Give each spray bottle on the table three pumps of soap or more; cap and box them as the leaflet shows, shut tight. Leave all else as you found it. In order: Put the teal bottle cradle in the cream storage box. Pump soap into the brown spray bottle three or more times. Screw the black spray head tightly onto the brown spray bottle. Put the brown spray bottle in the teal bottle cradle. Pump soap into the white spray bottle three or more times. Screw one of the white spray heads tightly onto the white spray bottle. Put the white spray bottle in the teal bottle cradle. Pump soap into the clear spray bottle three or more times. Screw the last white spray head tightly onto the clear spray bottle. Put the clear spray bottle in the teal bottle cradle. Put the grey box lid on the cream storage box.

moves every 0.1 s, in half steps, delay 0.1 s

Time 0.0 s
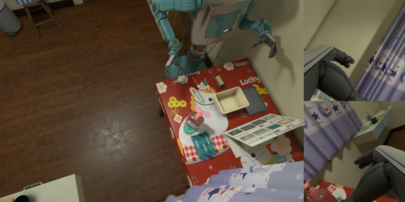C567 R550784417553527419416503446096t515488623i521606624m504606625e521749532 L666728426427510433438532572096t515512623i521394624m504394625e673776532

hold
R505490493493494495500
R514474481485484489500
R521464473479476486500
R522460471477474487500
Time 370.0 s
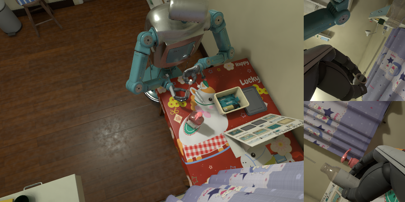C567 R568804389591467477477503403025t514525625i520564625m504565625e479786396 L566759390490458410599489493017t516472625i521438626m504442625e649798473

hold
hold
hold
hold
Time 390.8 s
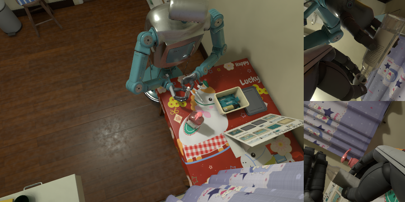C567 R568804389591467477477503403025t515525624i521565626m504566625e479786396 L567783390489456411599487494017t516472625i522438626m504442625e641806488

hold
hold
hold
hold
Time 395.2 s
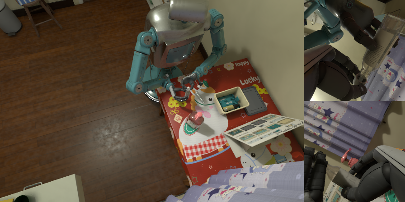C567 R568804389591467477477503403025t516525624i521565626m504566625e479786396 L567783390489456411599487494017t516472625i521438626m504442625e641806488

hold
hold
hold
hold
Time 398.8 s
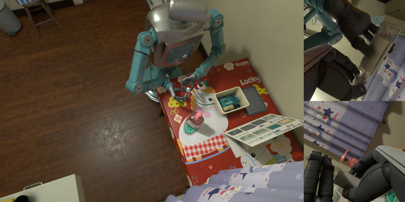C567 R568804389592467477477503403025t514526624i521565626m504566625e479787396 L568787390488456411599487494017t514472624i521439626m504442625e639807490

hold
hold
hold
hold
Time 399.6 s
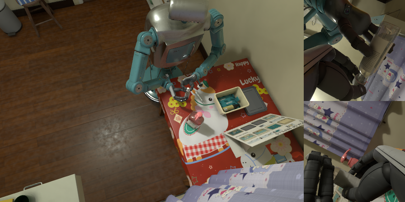C567 R568804389592467477477503403025t514525624i521565626m504566625e479787396 L568787390488456411599487494016t514472624i521439626m504442625e639807490

hold
hold
hold
Rt505520494i499486496
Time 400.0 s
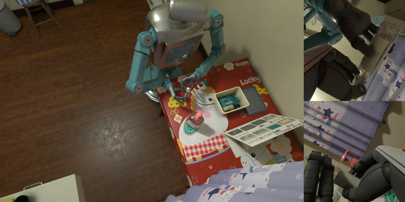C567 R568804389592467477477503403025t514526624i521565626m504566625e479787396 L568787390488455411599487494017t515472624i521439626m504442625e639807490

hold
hold
hold
hold
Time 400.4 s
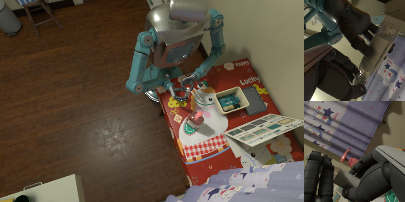C567 R568804389592467477477503403025t515526624i521565626m504566625e479787396 L568787390488455411599487494017t515472624i521439626m504442625e639807490

hold
hold
hold
Lt505480494
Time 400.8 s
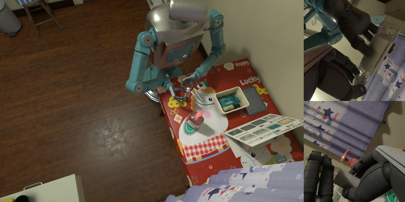C567 R568804389592467477477503403025t515526624i521565626m504566625e479787396 L568787390488455411599487494017t515472624i521439626m504442625e639807490

hold
hold
hold
hold
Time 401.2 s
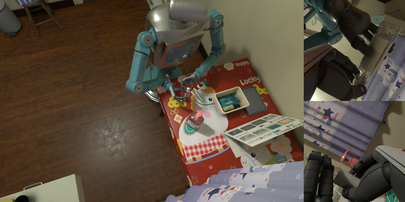C567 R568804389592467477477503403025t515526624i521565626m504566625e479787396 L568787390488455411599487494017t515472624i521439626m504442625e639807490

hold
hold
hold
hold
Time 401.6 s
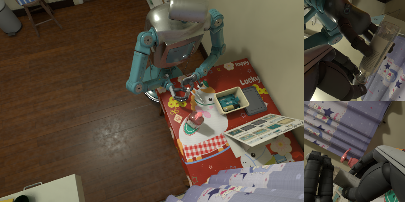C567 R568804389592467477477503403025t515526624i521565626m504566625e479787396 L568787390488455411599487494017t516472624i521439626m504442625e639807490

hold
hold
hold
hold
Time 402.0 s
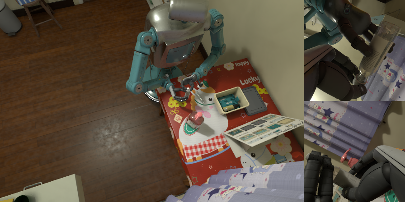C567 R568804389592467477477503403025t515526624i521565626m504566625e479787396 L568787390488455411599487494017t516472624i521439626m504442625e639807490

hold
hold
hold
hold
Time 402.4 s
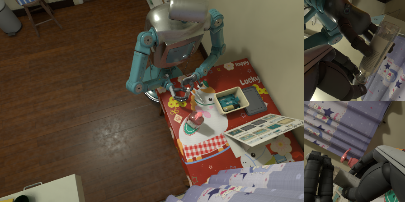C567 R568804389592467477477503403025t515526624i521565626m504566625e479787396 L568787390488455411599487494017t516472624i521439626m504442625e639807490

hold
hold
hold
hold
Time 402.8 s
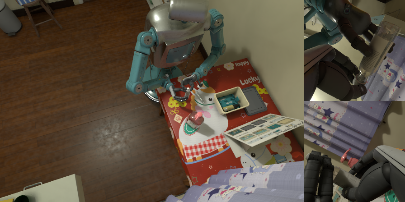C567 R568804389592467477477503403025t515526624i521565626m504566625e479787396 L568787390488455411599487494017t516472624i521439626m504442625e639807490

hold
hold
hold
hold
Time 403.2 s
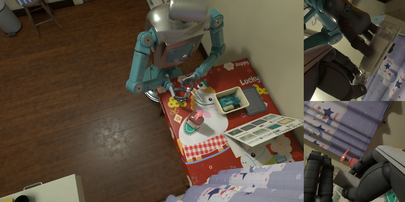C567 R568804389592467477477503403025t515526624i521565626m504566625e479787396 L568787390488455411599487494017t516472624i521439626m504442625e639807490

hold
hold
R500498502502510500500
R502498502502520500500 L502504500
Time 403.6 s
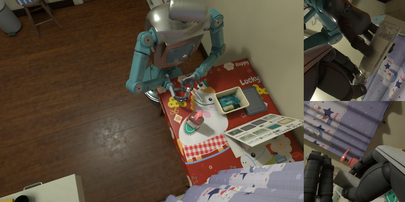C567 R568804389592467477477503403025t515526624i521565626m504566625e479787396 L568787390488455411599487494017t516472624i521439626m504442625e639807490

R503498503502524500500
R501498504502520500500
R500500502502504500500
R500502498500488500500
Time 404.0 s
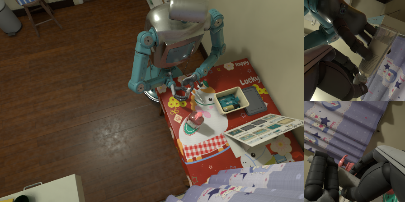C567 R569804389587467463463505407025t516525624i521565626m504566625e483791399 L568787390488456411599487494016t519472625i521438626m504444624e640807490

R499502494498478500500 Lt500482494i500509497m500507496
R499502496498476500500 Lt500480494i500510497
hold
R500502500500494500500 Lt500480494
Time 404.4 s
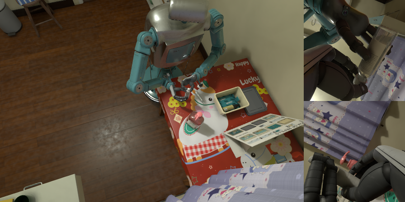C567 R568804389591467475474504403025t516525624i521565626m504566625e479788397 L568787390488456411599487494016t518472625i522438626m504443624e640807490

Lm501507497
hold
hold
hold
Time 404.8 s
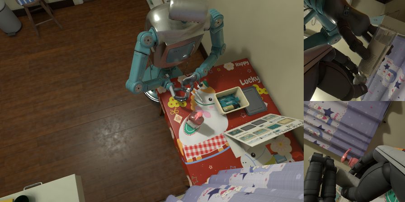C567 R569804389591467477477504403025t517525624i521565626m504566625e479787396 L568787390488456411599487494016t518471624i522438626m504443624e640807490

Lt499481494
Rt501520494
hold
hold
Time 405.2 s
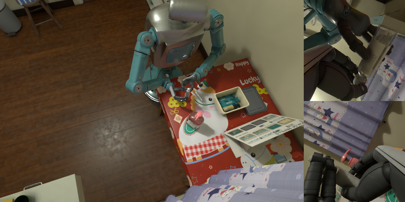C567 R569804389591467477477503403025t517525624i521565626m504566625e479787396 L568787390488456411599487494016t517471624i522438626m504443624e640807490

hold
hold
hold
hold
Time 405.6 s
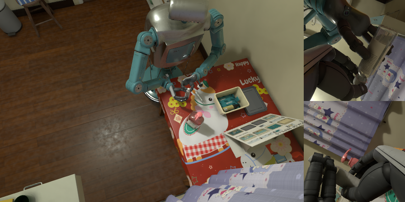C567 R569804389591467477477504403025t516525624i521565626m504566625e479787396 L568787390488456411599487494016t517471624i522438626m504443624e640807490

hold
hold
Lt498481494
hold
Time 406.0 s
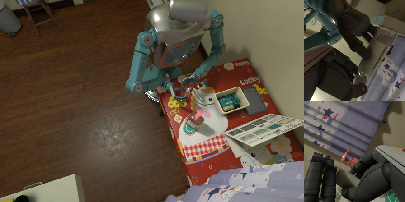C567 R569804389591467477477504403025t516525624i521565626m504566625e479787396 L568787390488456411599487494016t517471624i522438626m504443624e640807490

hold
hold
hold
Rt500520494
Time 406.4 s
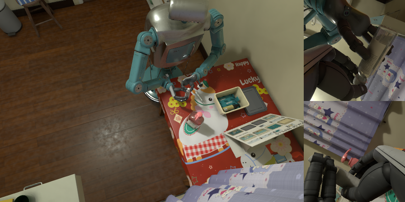C567 R569804389591467477477503403025t516525624i521565626m504566625e479787396 L568787390488456411599487494016t517471624i522438626m504443624e640807490

hold
hold
hold
hold
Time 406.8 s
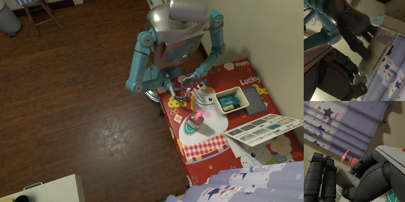C567 R569804389591466477477504403025t516525624i521565626m504566625e479787396 L568787390488456411599487494016t517471624i522438626m504443624e640807490

hold
hold
hold
hold
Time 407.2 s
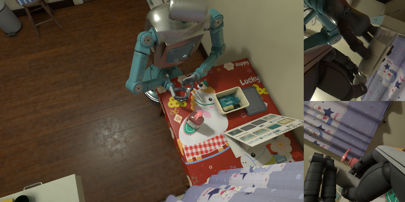C567 R569804389591466477477504403025t516525624i521565626m504566625e479787396 L568787390488456411599487494016t517471624i522438626m504443624e640807490

hold
hold
hold
hold
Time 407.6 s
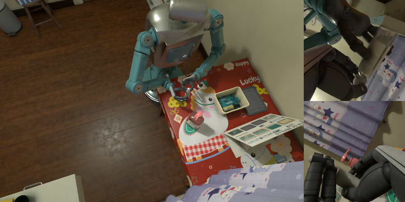C567 R569804389591466477477504403025t516525624i521565626m504566625e479787396 L568787390488456411599487494016t517471624i522438626m504443624e640807490

hold
Lt497481494m500507497
hold
hold
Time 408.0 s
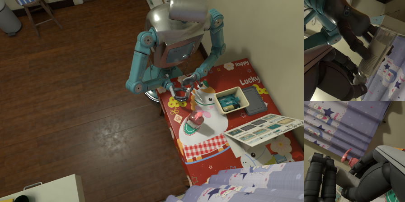C567 R569804389591466477477504403025t516525624i521565626m504566625e479787396 L568787390488456411599487494016t517471624i522438626m504443624e640807490

hold
hold
hold
hold
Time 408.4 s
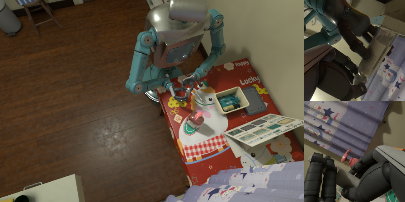C567 R569804389591466477477504403025t516525624i521565626m504566625e479787396 L568787390488456411599487494016t516471624i522438626m504443625e640807490

hold
hold
hold
hold
